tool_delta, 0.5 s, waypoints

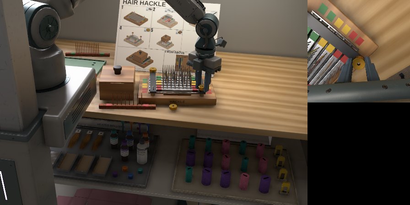R 185 649 1263, 0 100 0, 73 0 -68, 26. Base. Camera 716, 1 49 87, 100 -2 0

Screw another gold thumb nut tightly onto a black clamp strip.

R500500500500500495515 B500500500
